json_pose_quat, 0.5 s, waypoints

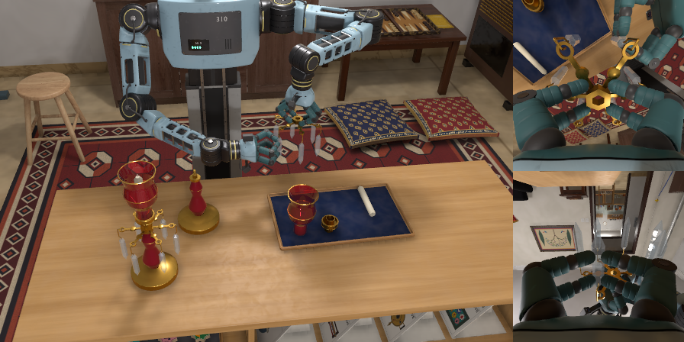R 406 202 204, -3 100 0, -100 -3 1, 6, tips 19 -11 108, 19 11 108, -19 11 108, -19 -11 108. L 370 251 262, -3 -3 -100, -48 -88 4, 21, tips 19 18 109, 19 -19 109, -19 -18 109, -19 18 109. Base. Camera 1660 -7 1118, -78 8 -62, 10 100 1
{"right": {"position": [0.406, 0.202, 0.204], "rotation": [0.492, -0.505, 0.494, 0.509], "gripper": 0.006, "thumb": [0.019, -0.011, 0.108], "index": [0.019, 0.011, 0.108], "middle": [-0.019, 0.011, 0.108], "ring": [-0.019, -0.011, 0.108]}, "left": {"position": [0.370, 0.251, 0.262], "rotation": [0.019, 0.969, -0.247, -0.009], "gripper": 0.021, "thumb": [0.019, 0.018, 0.109], "index": [0.019, -0.019, 0.109], "middle": [-0.019, -0.018, 0.109], "ring": [-0.019, 0.018, 0.109]}, "base": [0.000, 0.000, 0.000]}

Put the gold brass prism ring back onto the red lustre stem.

{"right": {"position": [0.406, 0.201, 0.205], "rotation": [0.490, -0.506, 0.493, 0.510], "thumb": [0.019, -0.012, 0.108], "index": [0.019, 0.012, 0.107], "middle": [-0.019, 0.012, 0.109], "ring": [-0.019, -0.012, 0.109]}, "left": {"position": [0.369, 0.251, 0.263], "gripper": 0.006, "thumb": [0.019, 0.009, 0.103], "index": [0.020, -0.006, 0.101], "middle": [-0.018, -0.006, 0.101], "ring": [-0.018, 0.006, 0.101]}}
